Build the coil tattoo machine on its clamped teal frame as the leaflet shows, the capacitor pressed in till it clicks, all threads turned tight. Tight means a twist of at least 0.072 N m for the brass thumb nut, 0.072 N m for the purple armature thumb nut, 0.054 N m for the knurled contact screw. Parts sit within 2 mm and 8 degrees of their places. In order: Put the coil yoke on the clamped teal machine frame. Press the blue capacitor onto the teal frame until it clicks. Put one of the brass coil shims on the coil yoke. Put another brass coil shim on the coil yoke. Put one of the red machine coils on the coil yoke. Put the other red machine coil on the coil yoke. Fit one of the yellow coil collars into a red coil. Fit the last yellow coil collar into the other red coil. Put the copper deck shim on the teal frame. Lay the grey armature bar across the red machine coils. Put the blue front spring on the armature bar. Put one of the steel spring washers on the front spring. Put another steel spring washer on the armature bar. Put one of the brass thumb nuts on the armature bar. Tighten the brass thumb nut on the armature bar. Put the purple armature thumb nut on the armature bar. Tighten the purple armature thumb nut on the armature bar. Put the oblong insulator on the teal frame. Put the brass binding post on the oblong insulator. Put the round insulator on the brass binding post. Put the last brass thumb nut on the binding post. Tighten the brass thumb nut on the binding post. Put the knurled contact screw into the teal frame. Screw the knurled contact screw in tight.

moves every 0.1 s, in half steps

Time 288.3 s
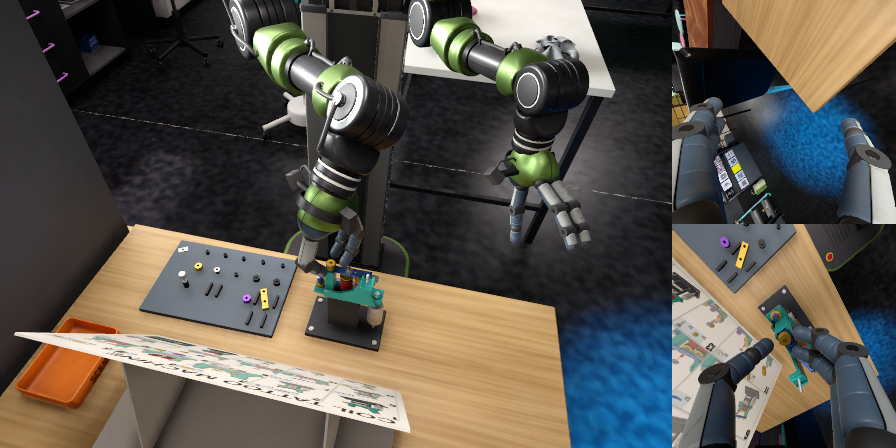C545 R498624356504600504571495570021t500479646i512519647m488516646e469572443 L584628372521572434479569569126t500575645i512426647m488426647e550583479

Rt500502500
hold
hold
hold
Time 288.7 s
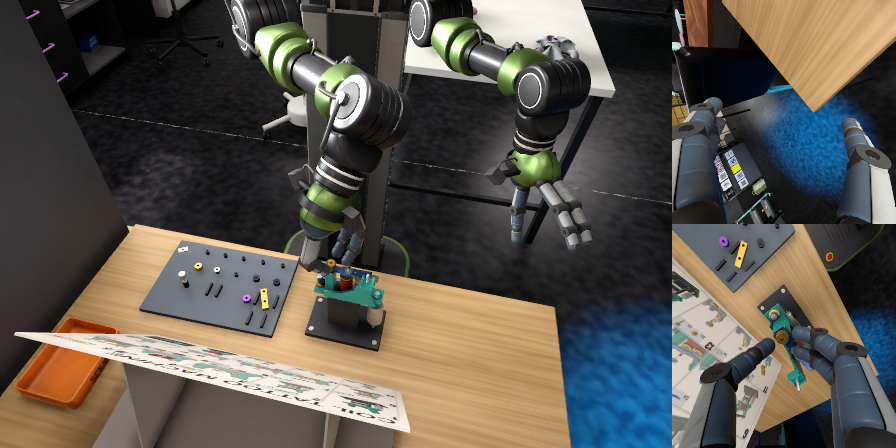C545 R499624356503600504571495570019t500482646i512518647m488517646e469572443 L584628372521572434479569569126t500575645i512426647m488426647e550583479

R499498503500464500500
R502498504500426500500
R502500506500398500500
R501500508499390498500
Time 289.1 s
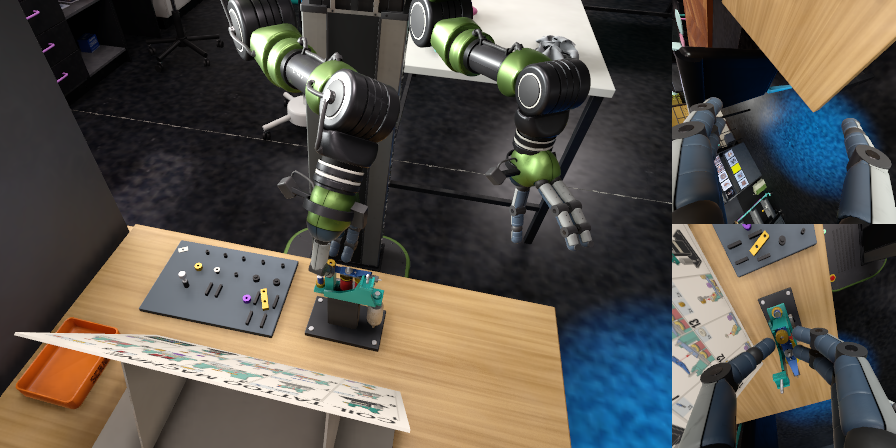C545 R499624356501600506538494592019t500482646i512518647m488517646e467574446 L584628372521572434479569569126t500575645i512426647m488426647e550583479

R499498509499388498500
R499498507499392498500t500501500i500499500
R498502505497422499500t500505498i500496499m500497499
R498506501t500504500i500496500m500497500
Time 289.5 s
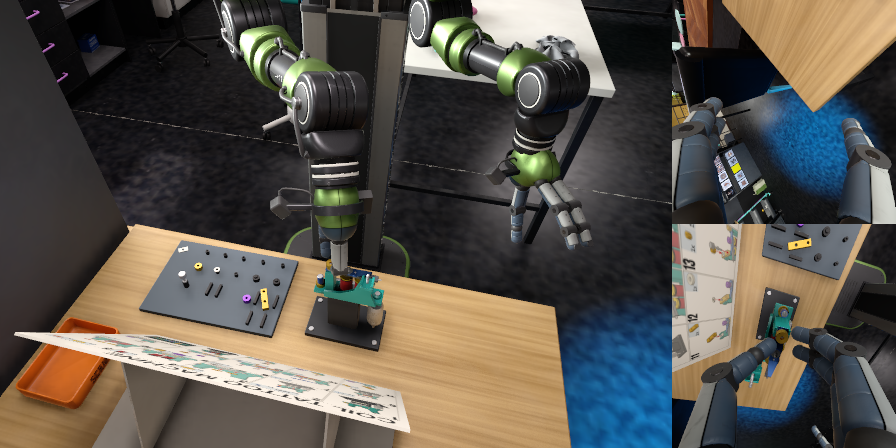C545 R499624357499600506483494598015t500484645i512516646m488516646e463576450 L584628372521572434479569569126t500575645i512426647m488426647e550583479

R499506503t500505500i500495500m500496500
Ri500496500m500496501
Rt500504500i500495500m500496500
Rt500499500i500495500m500495500
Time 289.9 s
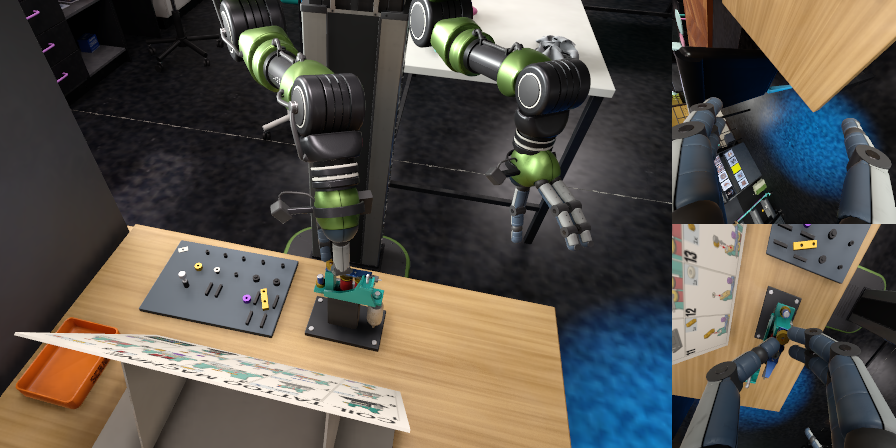C545 R499625357499600505480495598008t500487646i512512647m488511647e462577450 L584628372521572434479569569126t500575645i512426647m488426647e550583479

Rt500499500i500500499m500495500
Ri500500499m500495500
Rm500495500
Rt500510496i500491497m500494497
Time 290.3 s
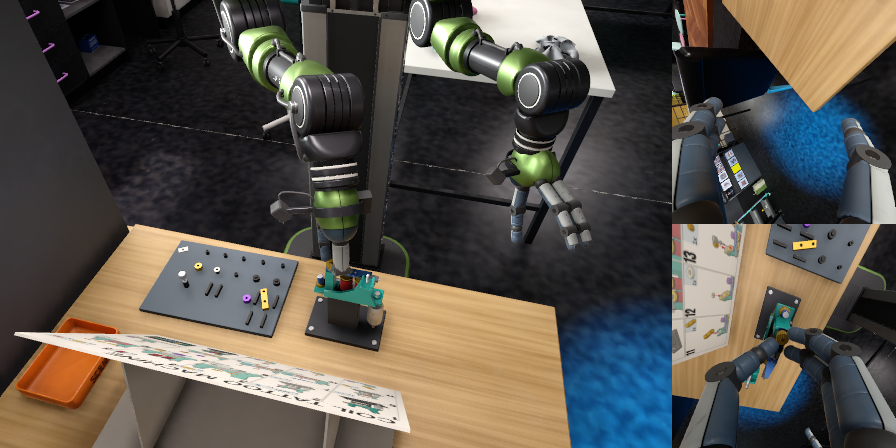C545 R499625357499600505480495598007t500486646i512512646m488506647e462577451 L584628372521572434479569569126t500575645i512426647m488426647e550583479

Rt500519491i500484494m500488494
Rt500523488i500480492m500486492
R497498503t500522488i500480490m500489493
Rt500522488i500477489m500491495
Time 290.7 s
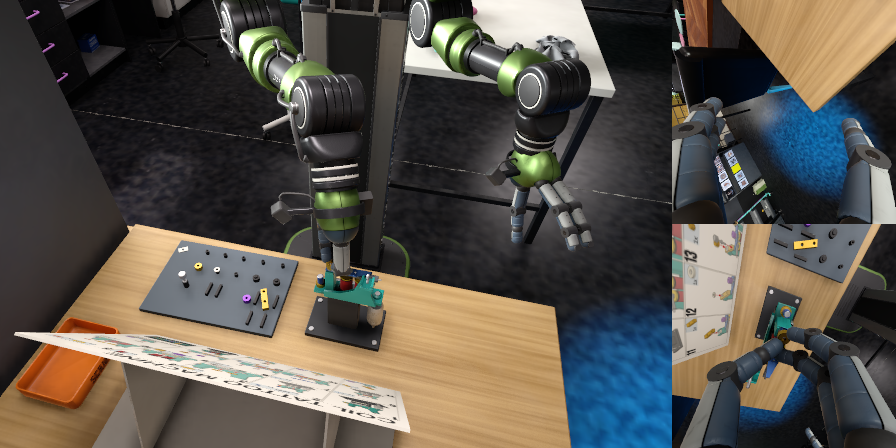C545 R499625357499600505481495598000t500490644i512512647m488497641e462577450 L584628372521572434479569569126t500575645i512426647m488426647e550583479

Ri500476488
R495498504500506500500
R494500502500536500500t500519490i500475487
R495504498502572499500t500520489i500480490
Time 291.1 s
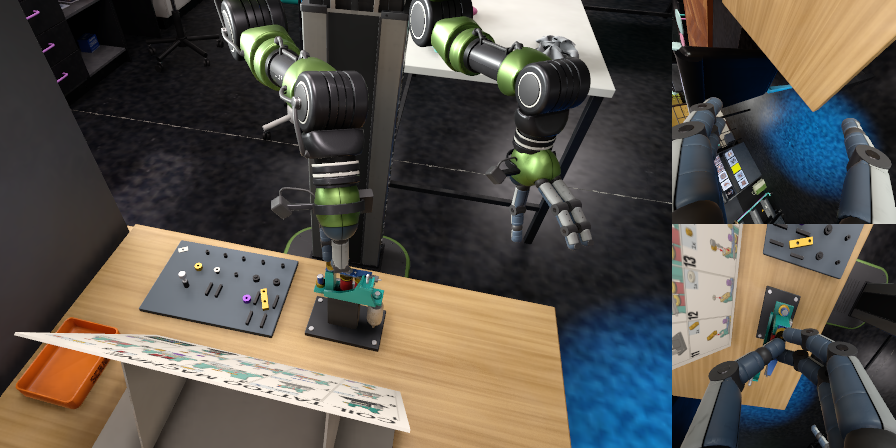C545 R500624357500600505491495599000t500493643i512507645m488497642e462577450 L584628373521572434479570569126t500575645i512426647m488426647e550583479

R494506496501598502500t500518490i500483492m500493496
R492506497501610502500
R490506498501616502500t500519489i500482492m500492495
R488508498498610501500
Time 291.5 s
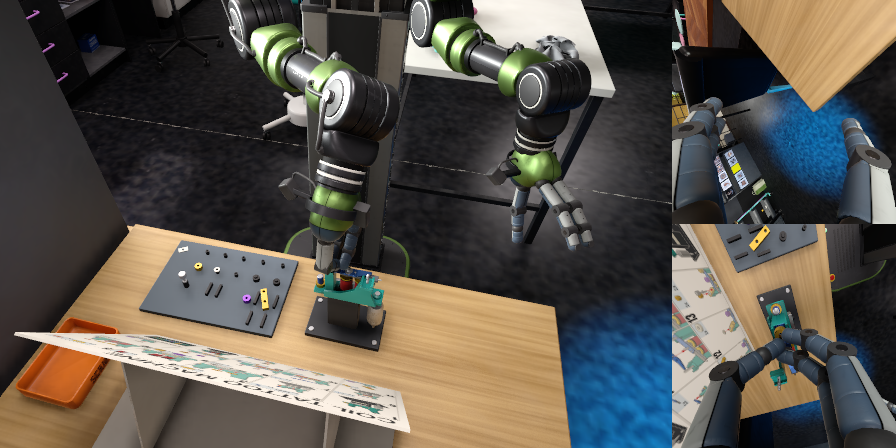C545 R500624356504600505550494586000t500493643i512506644m488497642e467574446 L584628372521572434479569569126t500575645i512426647m488426647e550583479

R487506501499580503500
R486506504499544503500
hold
hold
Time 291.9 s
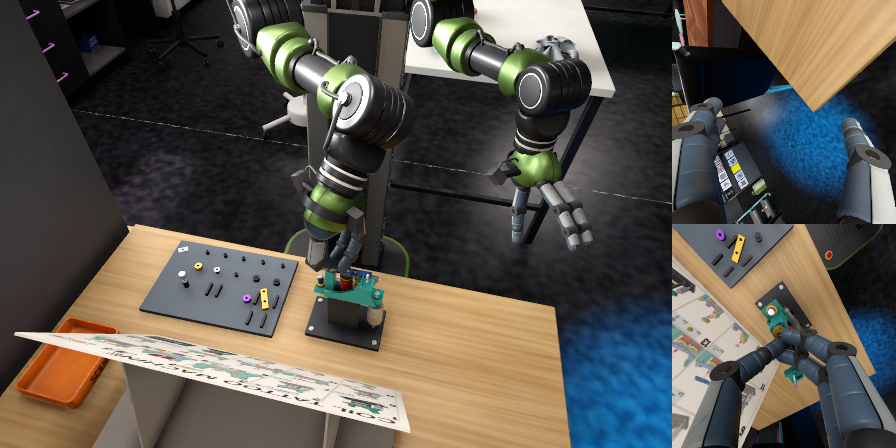C545 R500624355505600503571494571000t500493643i512506643m488497642e469572442 L584628372521572434479569569126t500575645i512426647m488426647e550583479

hold
Rt500519489
Rt500513493i500490497m500497499
R487502505t500501499i500500501m500508503
R487500505t500492502i500508503m500516504
Rt500488503i500512504m500518504
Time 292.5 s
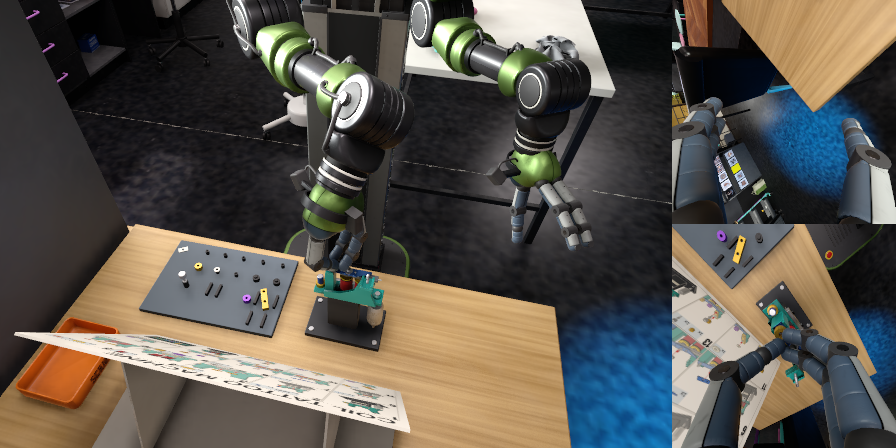C545 R500623355504600503571494570000t500493643i512507644m488503644e469572442 L584628372521572434479569569126t500575645i512426647m488426647e550583479

Rt500486503i500513503
Ri500510502
Rt500498500i500503500
Ri500499500m500501500
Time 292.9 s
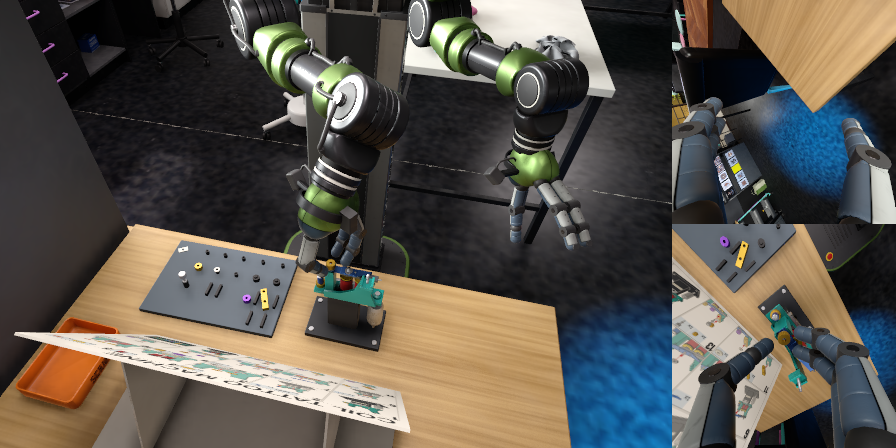C545 R498624356504600504571495570021t500480646i512519647m488517647e469572443 L584628372521572434479569569126t500575645i512426647m488426647e550583479

hold
R499498503
Rt500501500
hold
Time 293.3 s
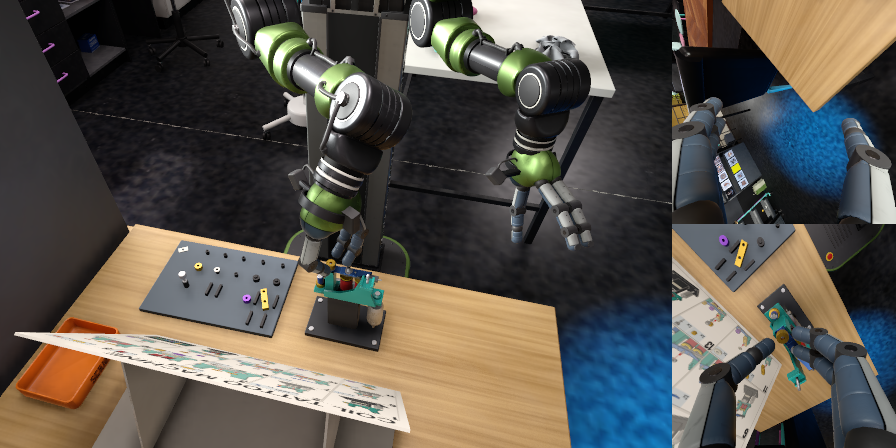C545 R499624356504600504571495570019t500482645i512517647m488517646e469572443 L584628372521572434479569569126t500575645i512426647m488426647e550583479

hold
hold
hold
R499484503
R499470503
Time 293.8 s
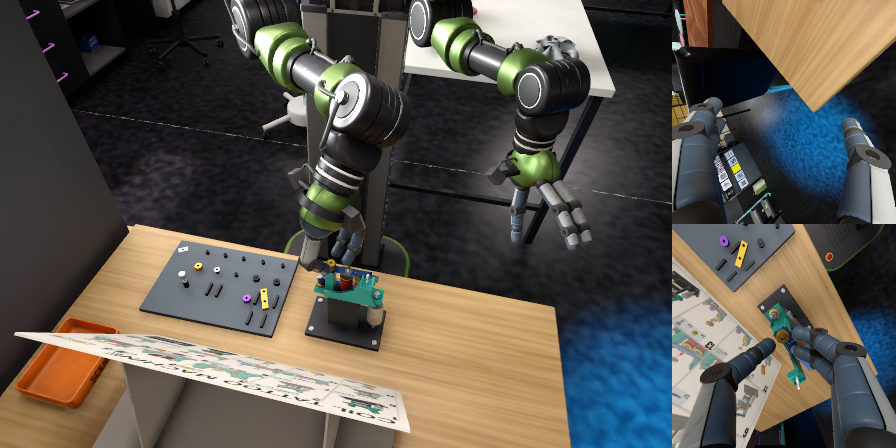C545 R499623356504600504571495570018t500482645i512517647m488517646e469572443 L584628372521572434479569569126t500575645i512426647m488426647e550583479

R499470503
hold
hold
hold
hold
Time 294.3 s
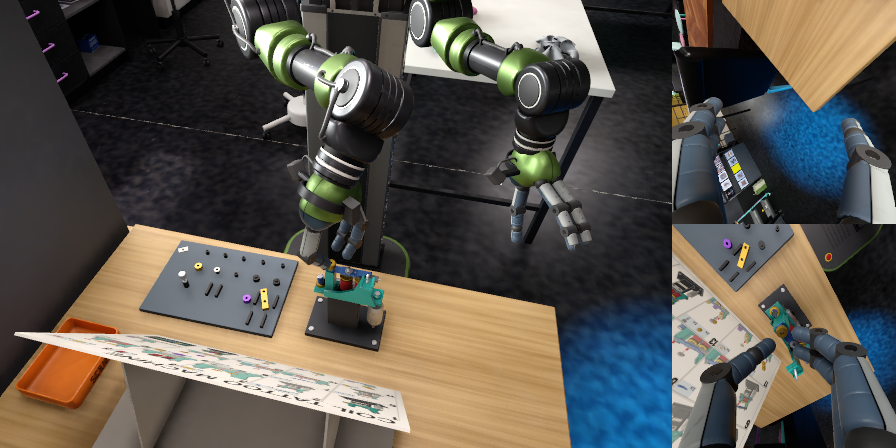C545 R499620356504600504571495570018t500482645i512517647m488517646e469572442 L584628372521572434479569569126t500575645i512426647m488426647e550583479

Rt500497501i500503501m500503501
Rt500483505i500516504m500516505
Rt500463505i500532504m500534505
Rt500452500i500547500m500549500
Rt500462496i500539497m500539496
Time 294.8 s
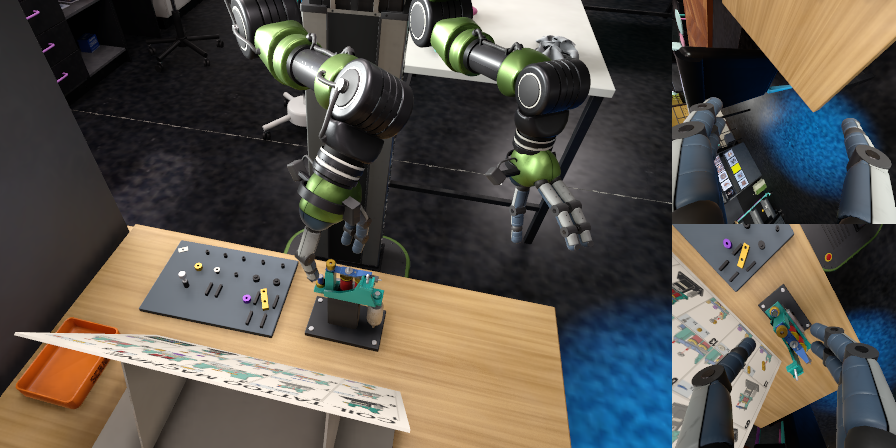C545 R499620356504600504571495570079t500450651i512546652m488547652e469572442 L584628372521572434479569569126t500575645i512426647m488426647e550583479

Rt500475495i500528495m500527495
Ri500514496
Rm500506498
hold
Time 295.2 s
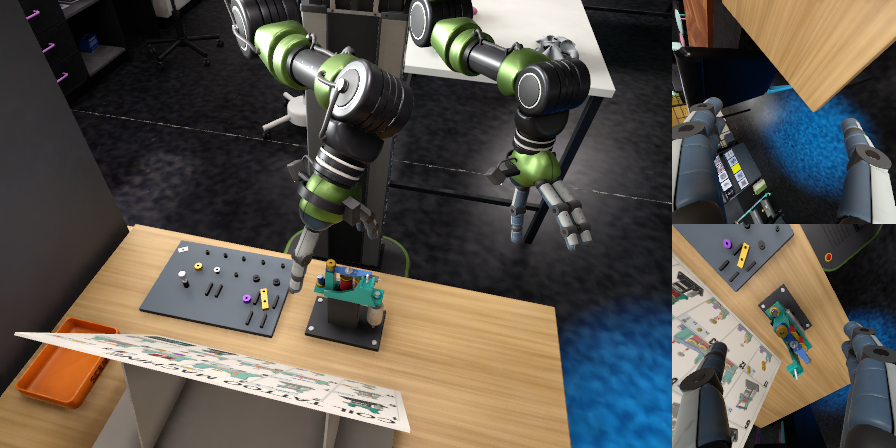C545 R499620356504600504571495570126t500425646i512573647m488573647e469572442 L584628372521572434479569569126t500575645i512426647m488426647e550583479

R493502503t500508500i500492500m500492500
R487508505500496500500t500512500i500488500m500489500
R479514507498492501500i500488500m500489500
R475518508498490501500t500509499i500489499m500490499
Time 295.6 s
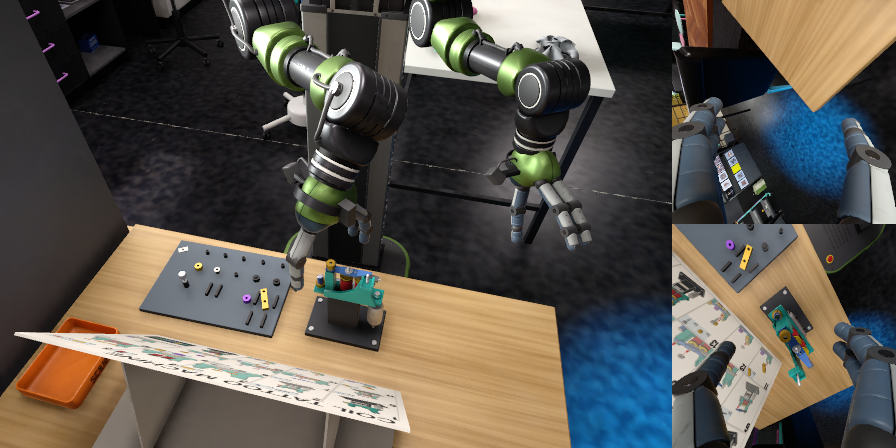C545 R497621356503600504569495572108t500436646i512561647m488562647e468572443 L584628372521572434479569569126t500575645i512426647m488426647e550583479

R473520509498490501500t500510499i500489499m500490499
R475520508498490501500t500510500i500489500m500489500
R475518508498490501500t500511500i500487499m500488500
R475520508498490501500t500512499i500487495m500488497
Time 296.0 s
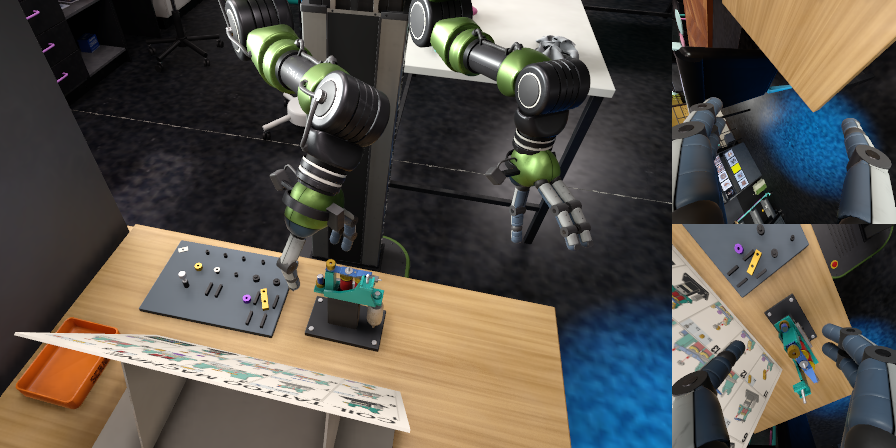C545 R493625357503600503566496575086t500447646i512549646m488551647e466574446 L584628372521572434479569569126t500575645i512426647m488426647e550583479

R475520508498488501500t500511495i500487490m500488493
R475520508498490501500t500511490i500487485m500487487
R475520508498490501500t500513485i500489489m500488487
R475518508498490501500t500512488i500490493m500489490
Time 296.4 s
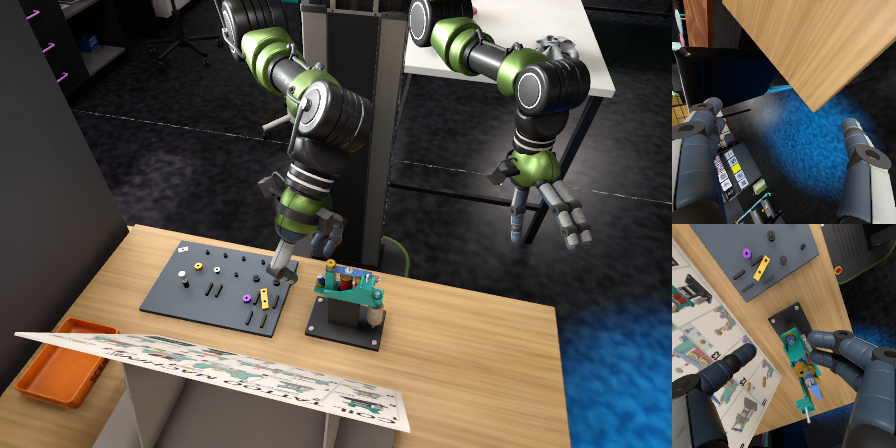C545 R489628358502600502560497580050t500465634i512530632m488532633e463576449 L584628372521572434479569569126t500575645i512426647m488426647e550583479

R475520508498490501500t500511493i500490498m500490496
R475520508498490501500t500510498i500487500m500491499
R475520508498490501500t500511499i500488500m500488500
R475518508498488501500t500513500i500495500m500489500
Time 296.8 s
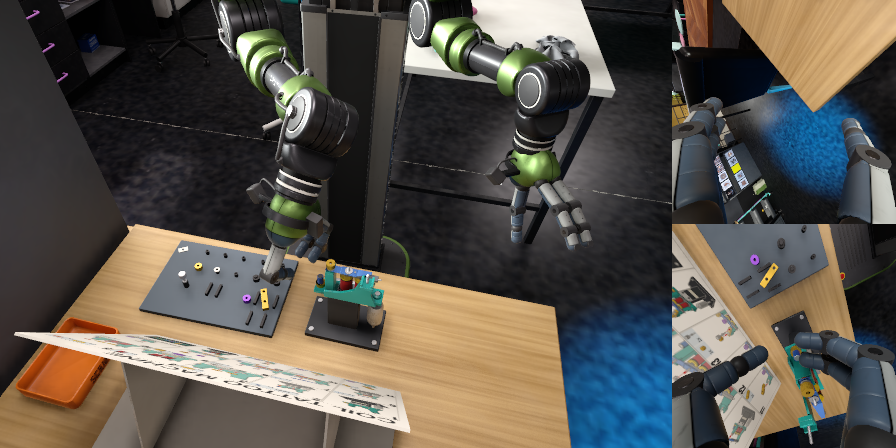C545 R485632359501600502555498583025t500477630i512517631m488520631e461578452 L584628372521572434479569569126t500575645i512426647m488426647e550583479

R476520510498488501500t500506500i500495500m500494500
R477518507497490499500t500505500i500497500m500496500
R475520508497490499500t500502499i500497499m500498499
R475520508498490501500t500506496i500495497m500495497
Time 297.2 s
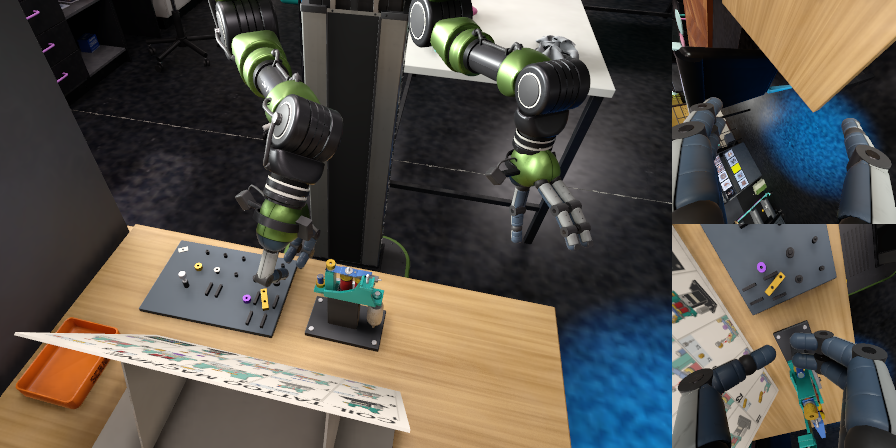C545 R481636360501600501550499587014t500484629i512514630m488515631e458579455 L584628372521572434479569569126t500575645i512426647m488426647e550583479

R475520508496490502500t500502499i500498499m500498499
R477520507498490501500t500500501i500500501m500500501
R475520508498490501500
R477518507498490501500m500501501
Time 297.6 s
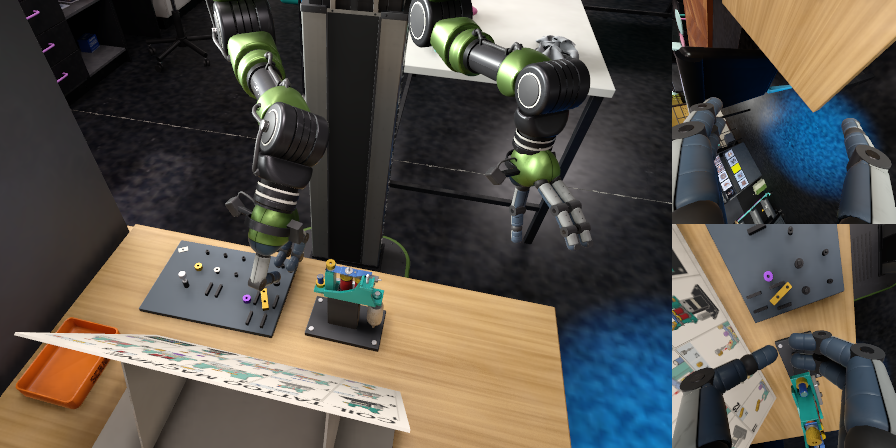C545 R477639361501600500545500589012t500485629i512513631m488514631e456580458 L584628372521572434479569569126t500575645i512426647m488426647e550583479

R475518508498490501500i500501500
R475520508498490501500
R475520508498490501500
R475520508498490501500
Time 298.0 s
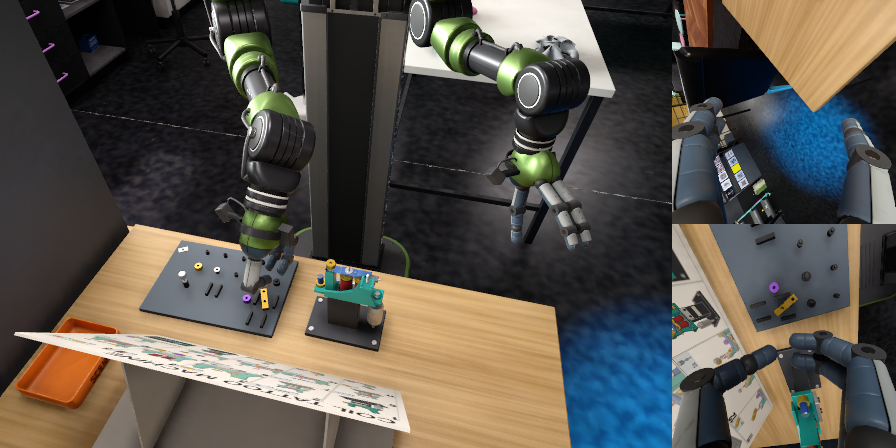C545 R473642362500600499540501592012t500485630i512514630m488514631e455581461 L584628372521572434479569569126t500575645i512426647m488426647e550583479

R477518507496488502500
R476520510498488501500
R475520508498490501500
R477520507498490501500
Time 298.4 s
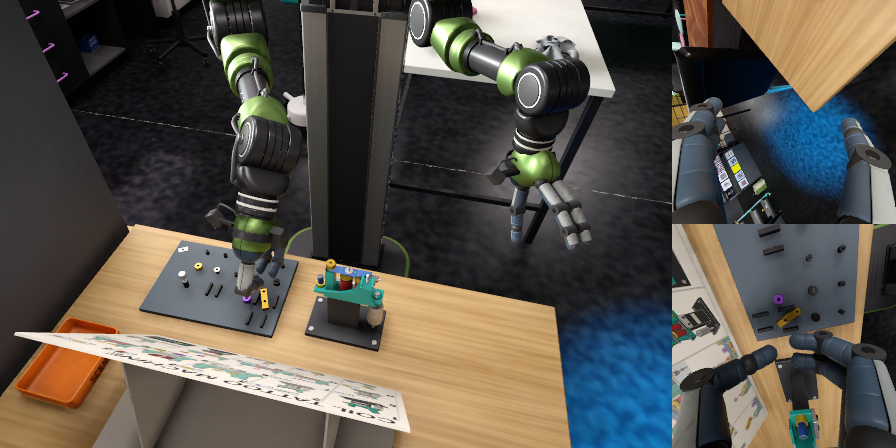C545 R469646363500600498533502594012t500485630i512514630m488514631e453582463 L584628372521572434479569569126t500575645i512426647m488426647e550583479

R477520507498490501500
R475520508498490501500
R475518508498490501500
R475518508496490502500
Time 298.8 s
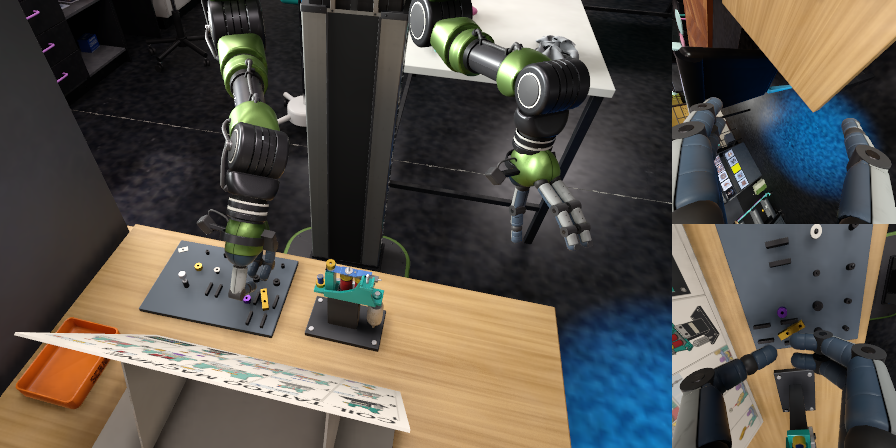C545 R465649364499600497527503596012t500485630i512514630m488514631e452582466 L584628372521572434479569569126t500575645i512426647m488426647e550583479

R475518508498490501500
R477520507498490501500
R477520507498490501500
R477520507498490501500
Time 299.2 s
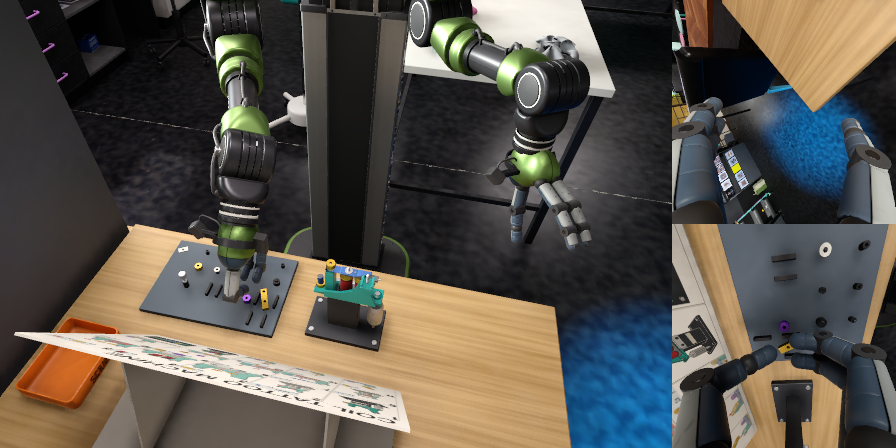C545 R461653365499600496522504598012t500485630i512514630m488514631e450583468 L584628372521572434479569569126t500575645i512426647m488426647e550583479

R477522507497490499500
R482526508498492501500
R487524505498494501500
hold
